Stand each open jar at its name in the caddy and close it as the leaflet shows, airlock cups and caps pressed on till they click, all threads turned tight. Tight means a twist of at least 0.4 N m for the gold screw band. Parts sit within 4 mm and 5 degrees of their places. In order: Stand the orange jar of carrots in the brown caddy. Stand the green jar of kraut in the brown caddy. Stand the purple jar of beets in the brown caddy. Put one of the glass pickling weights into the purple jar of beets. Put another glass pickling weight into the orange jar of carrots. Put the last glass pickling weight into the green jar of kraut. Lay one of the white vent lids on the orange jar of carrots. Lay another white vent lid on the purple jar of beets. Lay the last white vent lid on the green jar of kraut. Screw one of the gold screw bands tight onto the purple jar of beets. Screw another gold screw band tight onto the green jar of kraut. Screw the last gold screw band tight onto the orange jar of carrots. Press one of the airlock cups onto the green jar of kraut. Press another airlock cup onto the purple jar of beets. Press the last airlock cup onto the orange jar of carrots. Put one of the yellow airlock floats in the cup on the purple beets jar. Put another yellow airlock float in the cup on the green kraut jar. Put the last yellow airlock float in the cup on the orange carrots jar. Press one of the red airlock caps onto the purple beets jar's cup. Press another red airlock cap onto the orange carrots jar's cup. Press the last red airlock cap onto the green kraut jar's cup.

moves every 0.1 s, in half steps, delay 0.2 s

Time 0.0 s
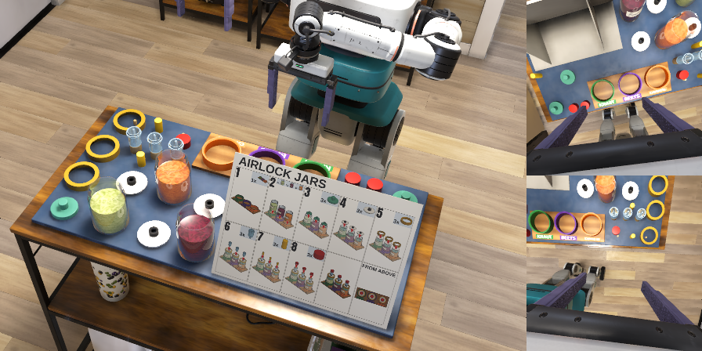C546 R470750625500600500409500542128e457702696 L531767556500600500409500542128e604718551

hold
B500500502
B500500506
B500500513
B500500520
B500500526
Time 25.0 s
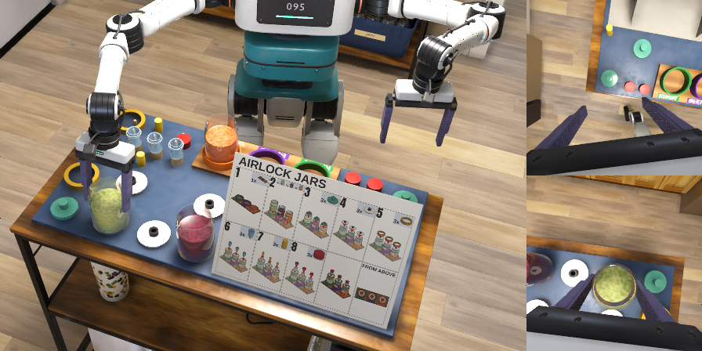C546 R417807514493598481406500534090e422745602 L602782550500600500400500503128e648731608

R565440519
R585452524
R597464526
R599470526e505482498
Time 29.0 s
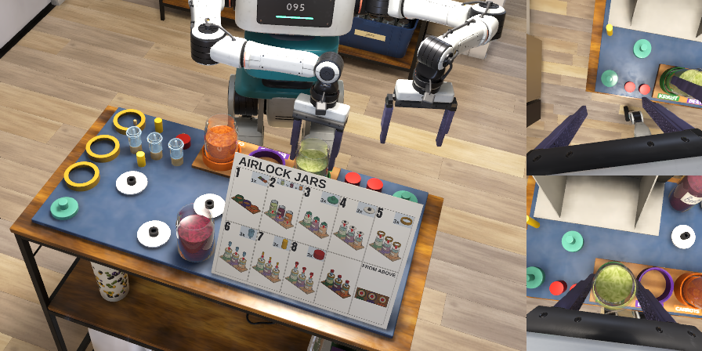C546 R542803549493598480406500534090e476739585 L602782550500600500400500503128e648731608

hold
R500502500500500500510
hold
hold
hold
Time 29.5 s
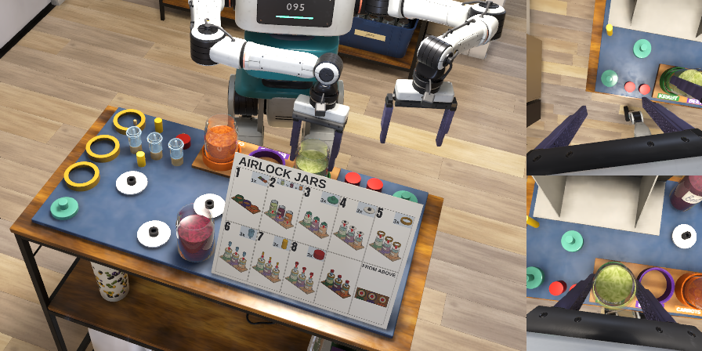C546 R542803549493598480406500534090e475739585 L602782550500600500400500503128e648731608

hold
hold
hold
R500492500
R500482500
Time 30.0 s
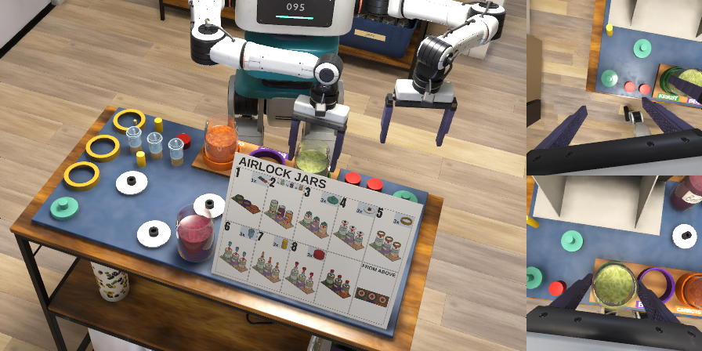C546 R542803549493598480406500534100e475740585 L602782550500600500400500503128e648731608

R500460500
R500442500
R499432502
R495432502500502500506
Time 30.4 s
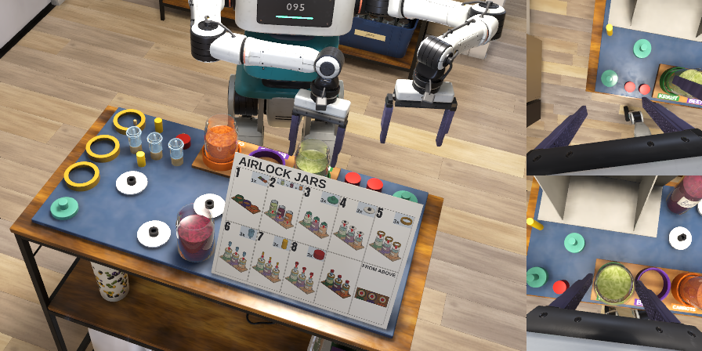C546 R542797549493598480406500534100e476737586 L602782550500600500400500503128e648731608

R471440505498512495500
R440450507495526490500
R413464507495538483500
R397474504495548479500
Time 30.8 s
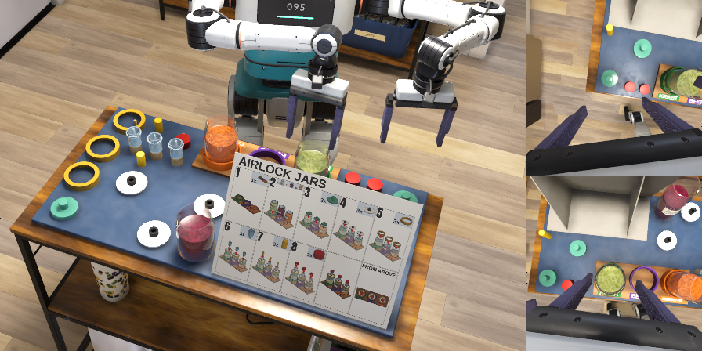C546 R538783550494598479408503540100e473730587 L602782550500600500400500503128e648731608

R391484497496554475500
R391490491497558473500
R393494479498564470500
R396496465499568468500
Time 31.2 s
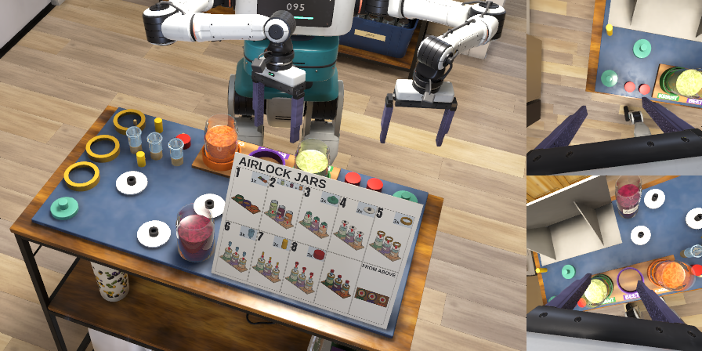C546 R512777549504597475436522574106e441731592 L602782550500600500400500503128e648731608

R401500450501572466500
R409502438503574463500
R420504425505572462500
R429508413505570462500
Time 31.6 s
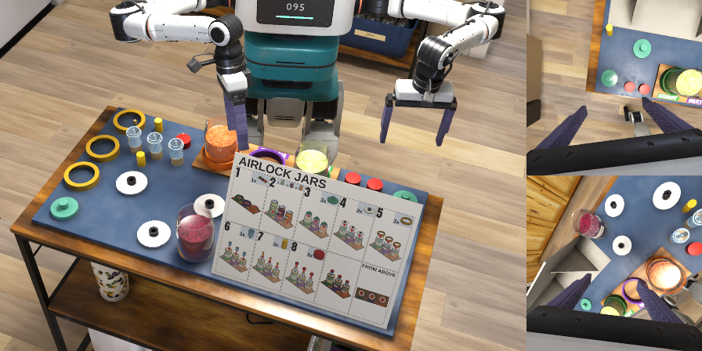C546 R493777541514595470484532593106e426736600 L602782550500600500400500503128e648731608

R443512403507566462500
R454514397507560462500
R466516392506554466500
R475520391506546470500
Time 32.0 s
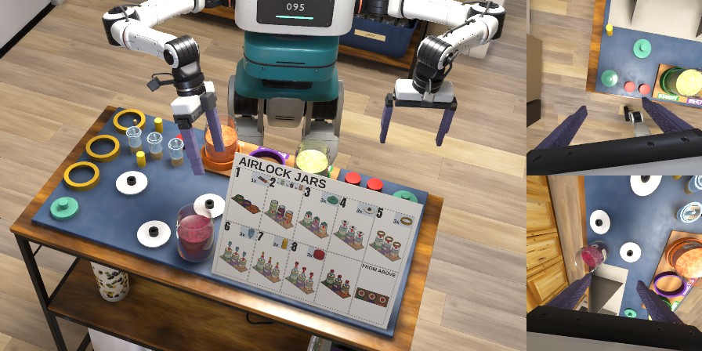C546 R478779521525591466542522588106e421741603 L602782550500600500400500503128e648731608

R484522401505538474500
R493526417504530478500
R498526446500518487500
R501524473498508495500
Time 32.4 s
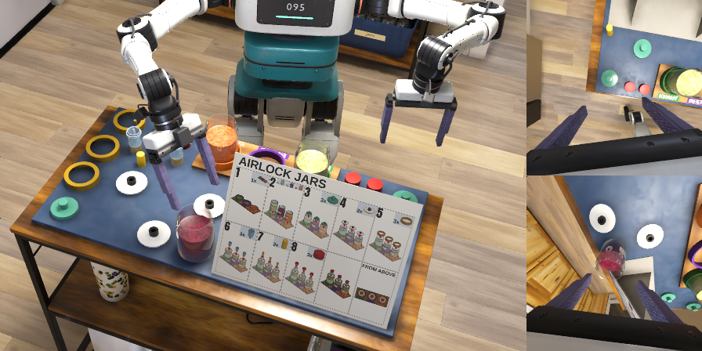C546 R473784497534586462573501568106e434745594 L602782550500600500400500503128e648731608

R503516491
R503508497
R501502498
hold
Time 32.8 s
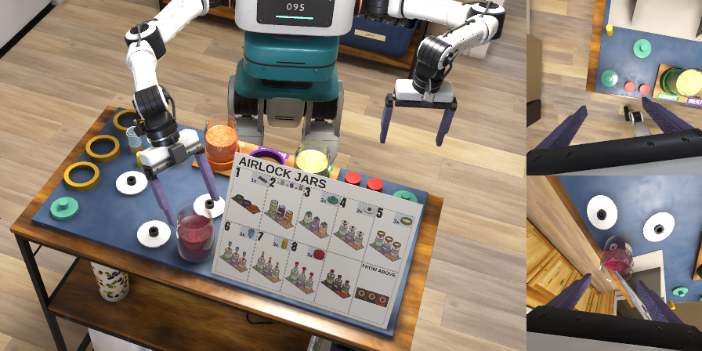C546 R473788493535585460576500565106e436746593 L602782550500600500400500503128e648731608

hold
R502506501
R504516501
R503534499
R503548499
